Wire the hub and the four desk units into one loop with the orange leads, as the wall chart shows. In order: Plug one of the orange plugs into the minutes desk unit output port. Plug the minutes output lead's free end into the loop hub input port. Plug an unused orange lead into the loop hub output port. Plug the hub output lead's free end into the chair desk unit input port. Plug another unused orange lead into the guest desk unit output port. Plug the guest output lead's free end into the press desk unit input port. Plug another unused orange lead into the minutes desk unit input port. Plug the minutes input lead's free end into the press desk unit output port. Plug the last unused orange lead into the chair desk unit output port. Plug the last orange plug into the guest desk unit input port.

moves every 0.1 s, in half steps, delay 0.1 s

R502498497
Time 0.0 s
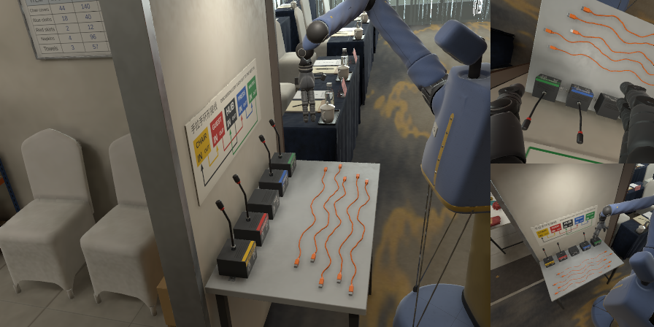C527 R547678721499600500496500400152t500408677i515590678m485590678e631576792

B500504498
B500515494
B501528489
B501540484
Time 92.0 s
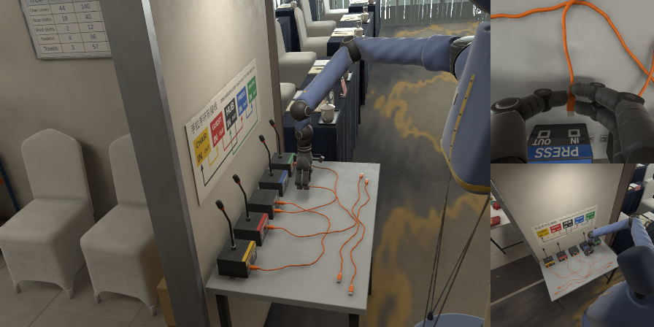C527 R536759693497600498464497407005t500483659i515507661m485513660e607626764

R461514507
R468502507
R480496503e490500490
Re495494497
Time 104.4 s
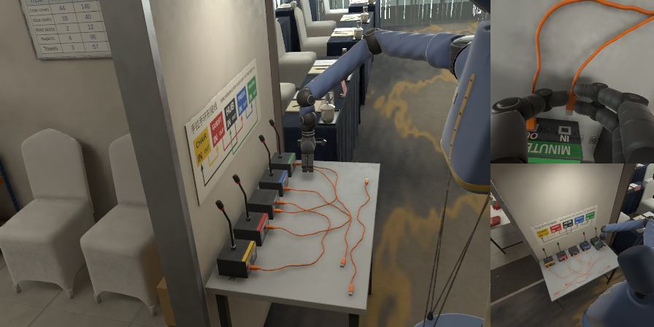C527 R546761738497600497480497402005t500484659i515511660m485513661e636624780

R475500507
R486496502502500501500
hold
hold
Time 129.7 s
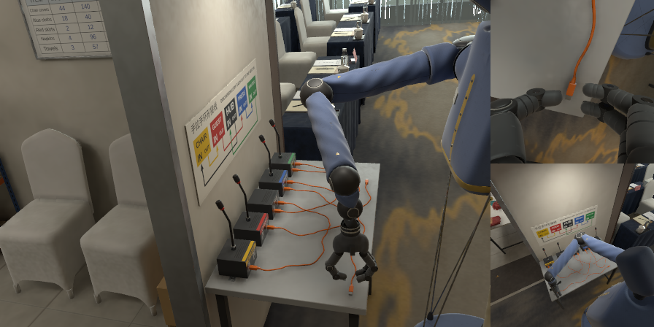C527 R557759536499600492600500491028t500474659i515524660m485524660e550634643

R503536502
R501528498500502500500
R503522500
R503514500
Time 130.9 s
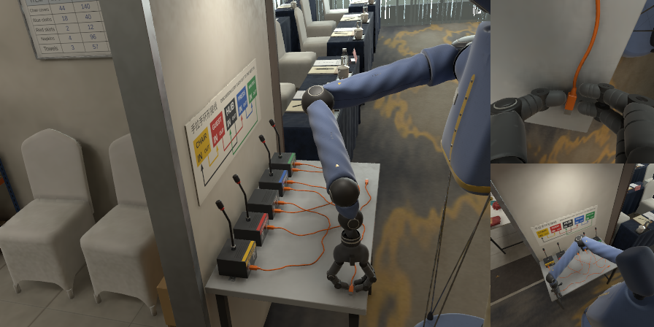C527 R557768537499600492599500488016t500480659i515518660m485518660e551641642

Rt500503500i500495500m500495500
Rt500504500i500495500m500495500
Rt500504500i500495500m500495500
Rt500502498i500498499m500498499
R500500500t500510494i500491495m500491495
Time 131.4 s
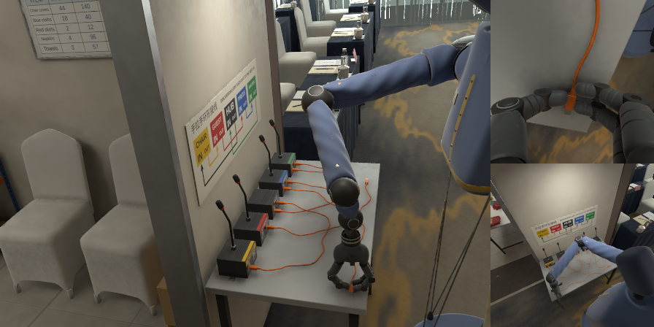C527 R557768537499600492599500488007t500483659i515513661m485513661e551640642

Rt500517490i500486492m500486492
Rt500518488i500485491m500485491
Rt500518489
hold
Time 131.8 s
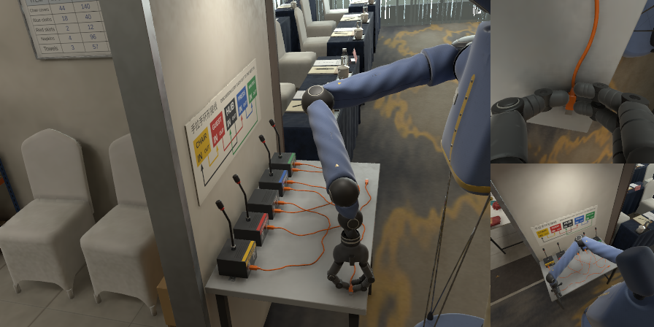C527 R557768537499600492599500488006t500484659i515511660m485513660e551641642

hold
R501484498500502500500i500485492
R499468502500504500500
R491456506500514500500
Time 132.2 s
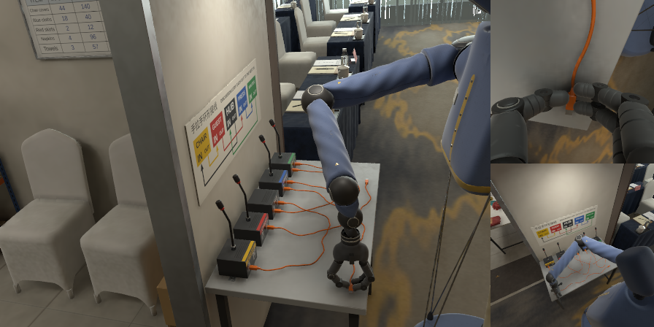C527 R557766537499600492599500487005t500484659i515511660m485513660e551640642

R485448511500524500500
R475450514500530500500
R468460521501534498500
R461476524501536498500
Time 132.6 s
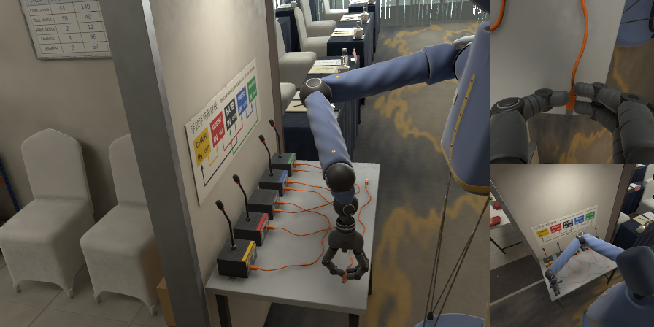C527 R552756540497600492595500468005t500484659i515511661m485513660e550635647

R457492526501536498500
R456498528500536500500e500502524
R455500529502536501500
R456498528500536500500
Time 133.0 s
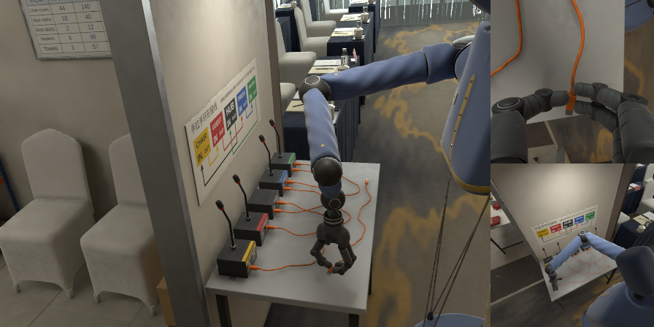C527 R542754546496600493582499443005t500484659i515511661m485513660e550635653

R456498528500536500500
R458500529500536500500
R458500529500536500500
R456498528500536500500
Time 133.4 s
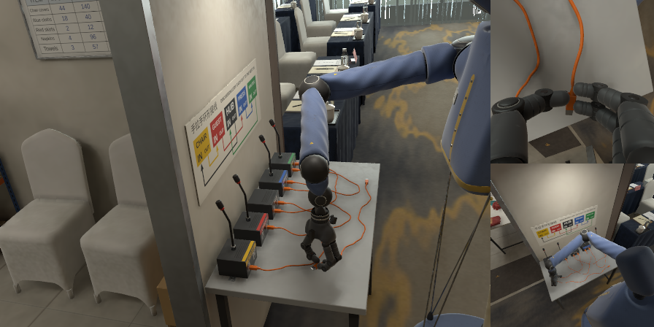C527 R533754553495600494563498423005t500485659i515511661m485513660e550636659

R456498528502536501500
R456500528502536501500t500518489m500483491e501496513
R456500528500536500500e495468507
R456498528500536500500e497476510
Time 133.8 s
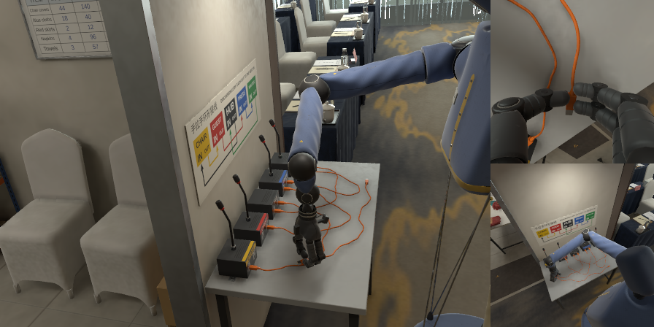C527 R523755560494600496539498408004t500485659i515511661m485513661e551637664

R456496528500536500500e501500513
R456498528500536500500e502508514
R456500528500536500500e504512512
R454500526500534500500e503512510
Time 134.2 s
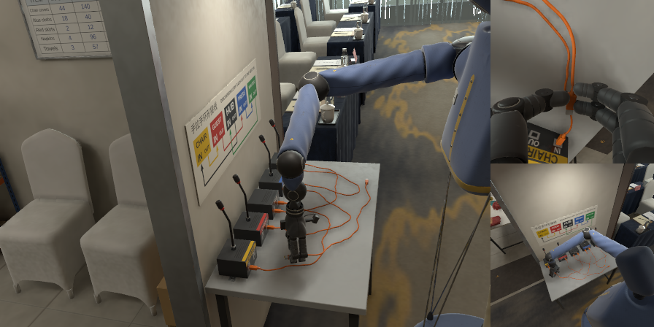C527 R512755567493600497512498401004t500485659i515511661m485513661e550634666

R454504526499534502500e501510506
R450520526499530502500e502518501
R448530522500522500500e503528490
R450530519500514500500e502528484
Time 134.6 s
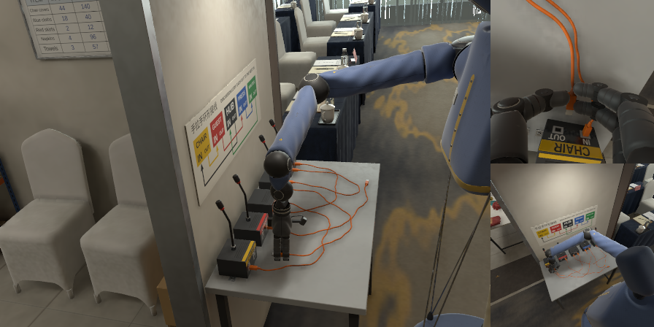C527 R501758574493600498488497401004t500485659i515511661m485513661e551637668

R455520512500508503500e502516487
R464510509500504503500
R474502506
R487498501
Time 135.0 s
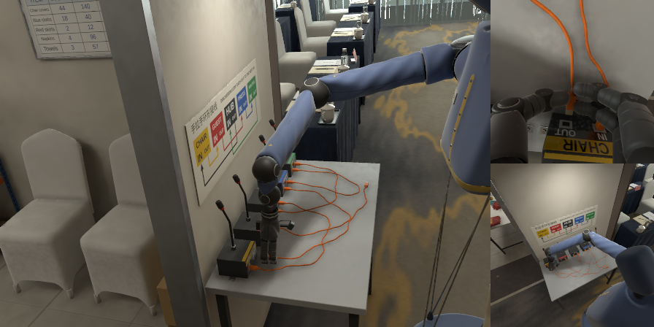C527 R492762578493600499482497402005t500485659i515511661m485513661e551640666

hold
R501498498
hold
hold
R493498500500504500500
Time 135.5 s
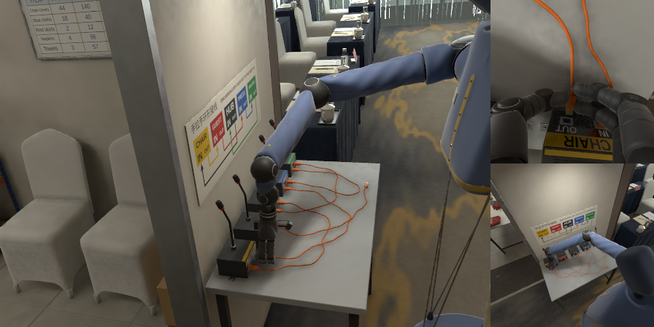C527 R491762578492600498482497402005t500485659i515511661m485513661e551640665

R485498504498506499500
R483496503
R485496504499502502500
R489498502
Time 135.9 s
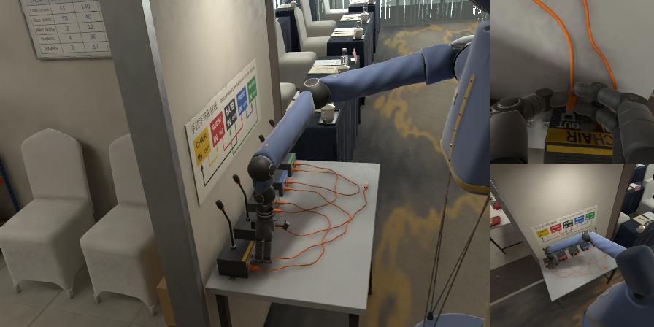C527 R488762579493600498480496402005t500485659i515511661m485513661e551641665

R492498501
hold
R497498500
hold
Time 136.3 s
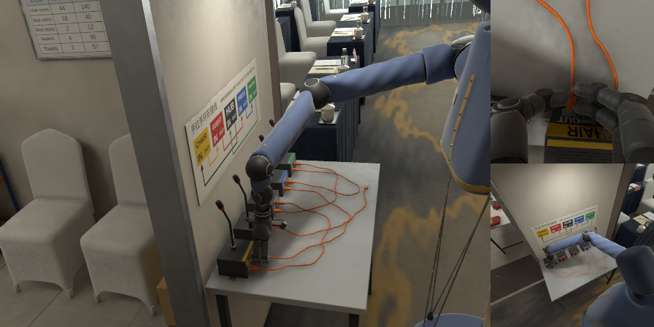C527 R486762579492600497479496402005t500485659i515511661m485513661e551641665

hold
R492498501
R486498502
R483498503
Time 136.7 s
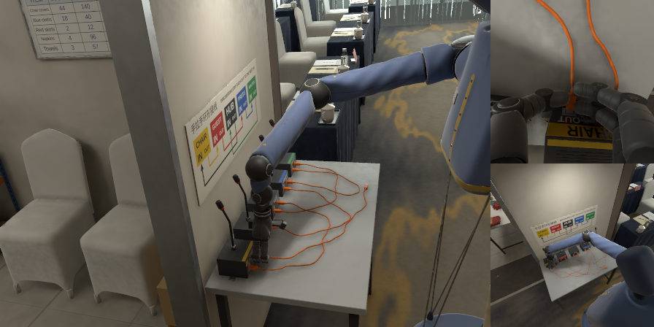C527 R485762580492600497479496402005t500484659i515511661m485513661e551641665

R480496503
R485496504
hold
R493498503
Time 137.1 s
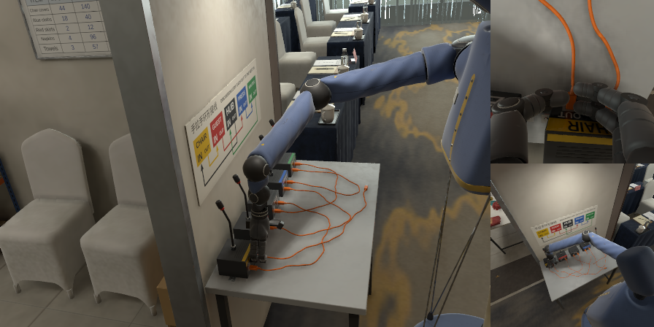C527 R483762580493600497479496402005t500484659i515511661m485513661e551641664

R497498500
R500498500
R504498498
hold
hold
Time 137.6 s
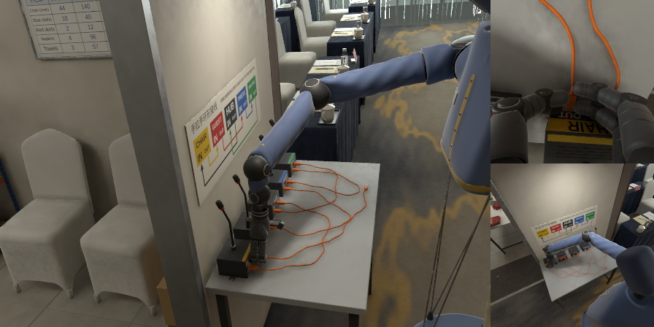C527 R483762580492600497479496402005t500484659i515511661m485513661e551641664

R504498498501500498500t500517488i500486491m500484491
Rt500509494i500494495m500492495
Rt500500498i500503498m500501498
Rt500497499i500507499m500505499
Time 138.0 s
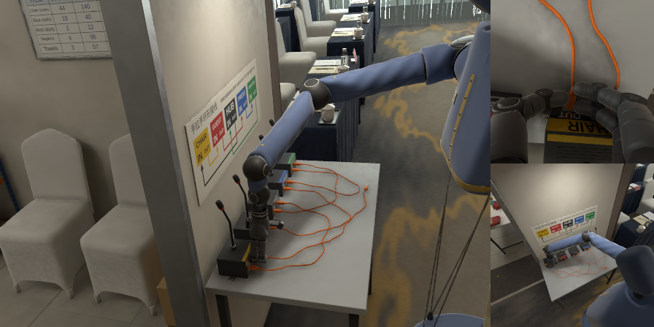C527 R484762580493600498479496402005t500484659i515511661m485513661e551641664

Rt500496500i500507500
Rt500497500m500504500
Rt500499500i500502500m500501500
hold
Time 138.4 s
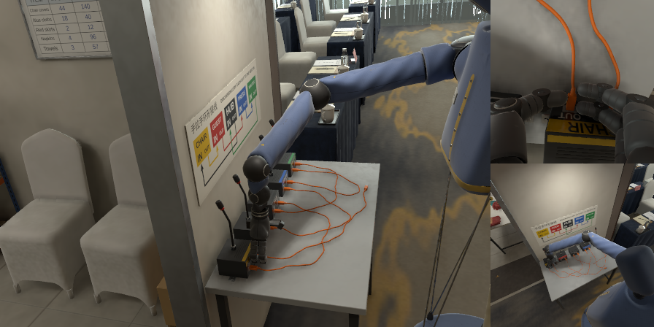C527 R484762580493600498479496402014t500481659i515518660m485518660e551641664

R504488498t500493500i500506500m500506500
R511470498
R522460501500508500500t500495500
R535466503500520500500e499488519
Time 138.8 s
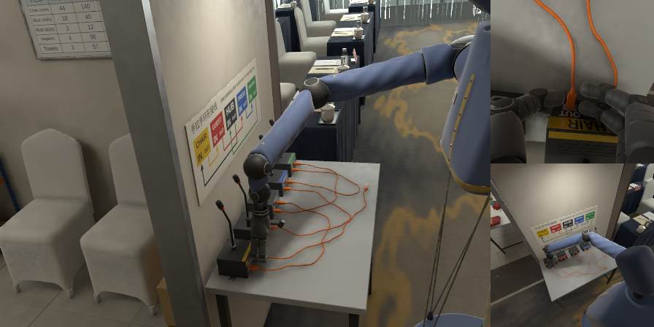C527 R485759580493600498479496402024t500476658i515522660m485522660e551639665

R544474507501530498500i500501500m500501500e503496524
R550478513501534498500e499486522
R561482524502536497500t500493500i500507500m500507500e499470529
R572486541501536496500t500488505i500516508m500516508e503460548
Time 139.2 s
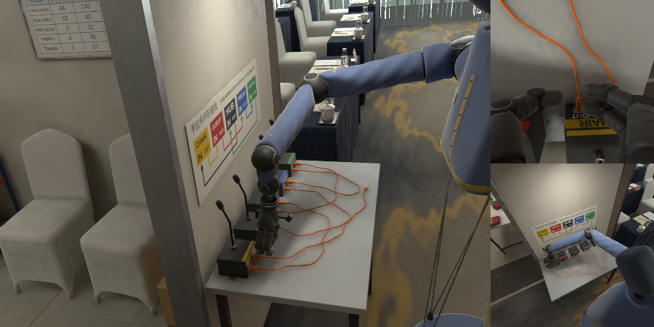C527 R494754582492600499460496409027t500474658i515524660m485524660e551636672

R579492558500536497500t500484514i500521518m500521518e509474567
R581496569500532497500t500486517e515488579
R580500574501528496500t500491511e516476575
R576500576501526496500e518476574
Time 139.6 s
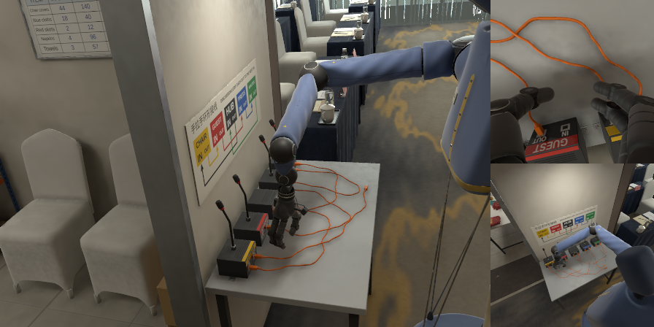C527 R511752593493600501437496423066t500457672i515546676m485546676e554629686

R578500577501526496500e525496582
R579502575500526497500e530508582
R579500575500526497500t500499500
R578500577501526496500
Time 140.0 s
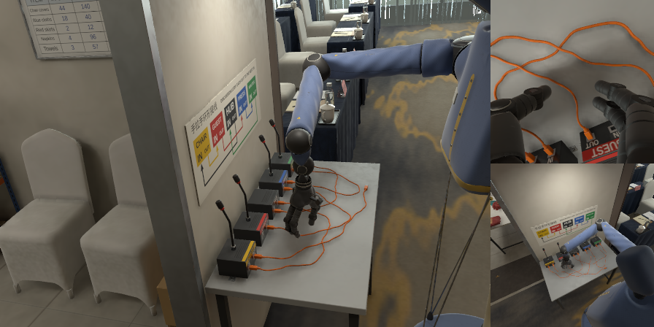C527 R528752610495600501422497437070t500454676i515547678m485547678e560626704

R579500575501526496500e534486573
R577502574500526497500t500499500e533466568
R579500575500526497500e541482570
R581500577500528497500e549498579
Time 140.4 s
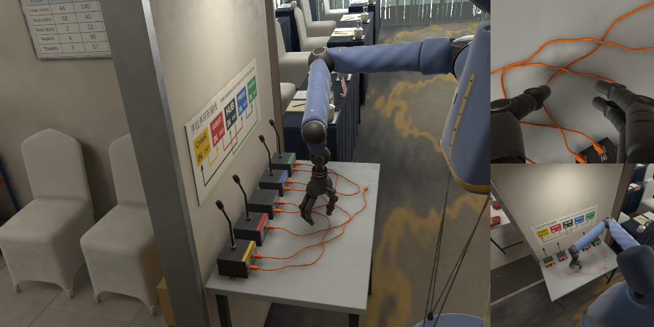C527 R546753627496600502411497454072t500452676i515547678m485547678e568623721

R578500577500528497500
R579500575500526497500
R577500574500526497500
R577500574501526496500e567506575
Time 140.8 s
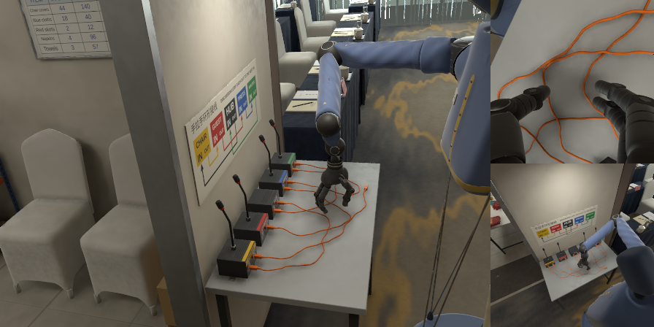C527 R561753642497600501404497472072t500452676i515547678m485547678e581624740

R577500574501526498500e575506580
R577500574501526498500e589520585
R579500575500526497500e601520586
R577500574498526499500e604508581
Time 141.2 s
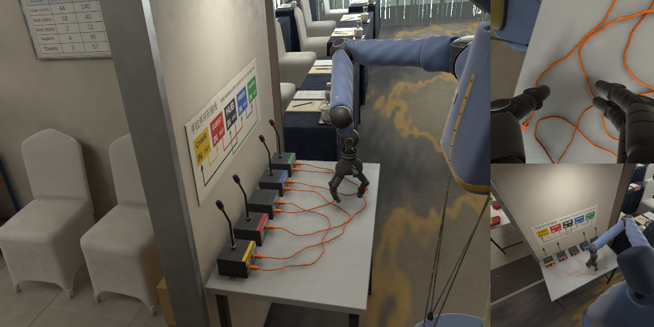C527 R581754661498600501400499494072t500452676i515547678m485547678e598626757

R578502573500526500500e606502575
R577500574501528498500
R575498570500526497500
R572500568500524497500
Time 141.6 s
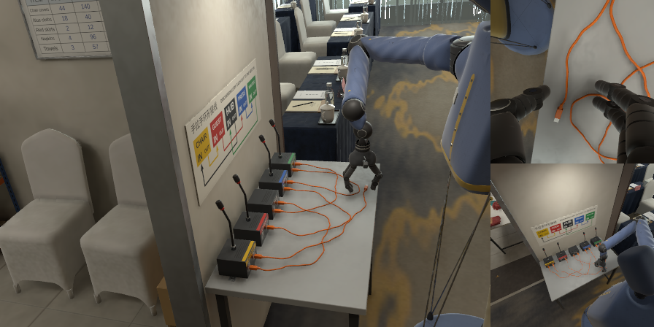C527 R599754677499600501401499515072t500452676i515547678m485547678e622627773

R558498556500520500500
R541500536500514500500
R523500519501508498500
R508498506e517490510
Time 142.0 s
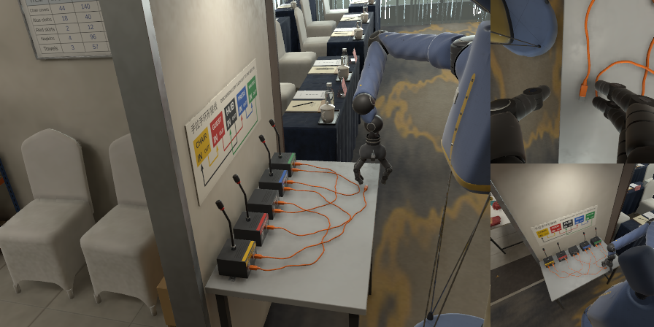C527 R612755690499600500405499530072t500452676i515547678m485547678e645627783

Re508492506
hold
hold
R500510493500506500500
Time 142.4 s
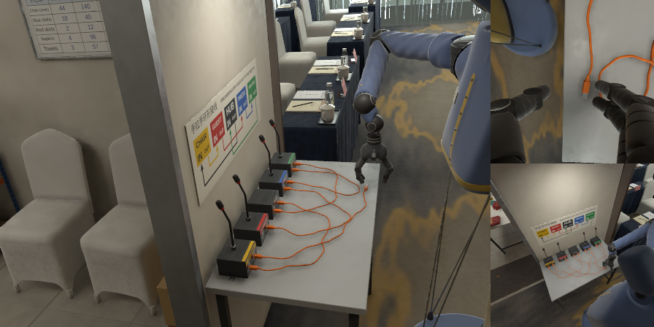C527 R613755691500600500405500531072t500452676i515547678m485547678e646626784

R496524488500512500500
R495530489500510500500
R499526492
R510518493
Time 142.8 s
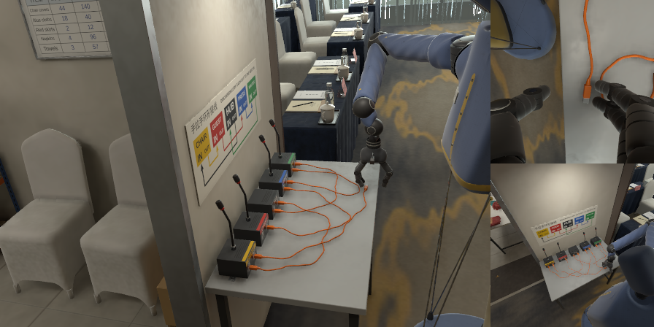C527 R612760689500600500407500537072t500452676i515547678m485547678e643629782

R521510491
R528502488
R526496487
R512488494
